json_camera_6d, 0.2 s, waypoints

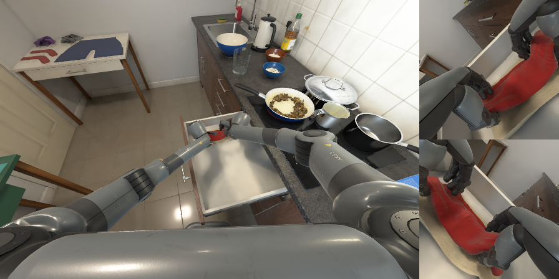R 98 -47 910, 1 59 81, -45 -72 53, 38, tips 17 20 124, 26 74 125, 6 74 125, -15 74 121. L -47 -22 885, 0 58 82, 5 82 -58, 38, tips 16 -19 123, 26 -74 124, 6 -74 125, -15 -75 121. Base. Head -2 55. Camera 1490, 0 -57 -82
{"right": {"position": [0.098, -0.047, 0.910], "rotation": [-0.892, 0.371, -0.260, -0.453, -0.718, 0.529], "gripper": 0.038, "thumb": [0.017, 0.020, 0.124], "index": [0.026, 0.074, 0.125], "middle": [0.006, 0.074, 0.125], "ring": [-0.015, 0.074, 0.121]}, "left": {"position": [-0.047, -0.022, 0.885], "rotation": [0.999, -0.041, 0.025, 0.047, 0.816, -0.576], "gripper": 0.038, "thumb": [0.016, -0.019, 0.123], "index": [0.026, -0.074, 0.124], "middle": [0.006, -0.074, 0.125], "ring": [-0.015, -0.075, 0.121]}, "base": [0.000, 0.000, 0.000], "head": [-0.033, 0.961]}

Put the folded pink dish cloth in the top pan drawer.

{"right": {"position": [0.099, -0.045, 0.909], "rotation": [-0.891, 0.372, -0.260, -0.454, -0.715, 0.532], "gripper": 0.042, "thumb": [0.017, 0.018, 0.124], "index": [0.026, 0.076, 0.125], "middle": [0.006, 0.075, 0.125], "ring": [-0.015, 0.075, 0.121]}, "left": {"position": [-0.047, -0.019, 0.884], "rotation": [0.999, -0.033, 0.020, 0.039, 0.811, -0.584], "gripper": 0.043, "thumb": [0.016, -0.017, 0.123], "index": [0.026, -0.077, 0.124], "middle": [0.006, -0.076, 0.125], "ring": [-0.015, -0.076, 0.121]}, "base": [0.000, 0.000, 0.000], "head": [-0.033, 0.961]}
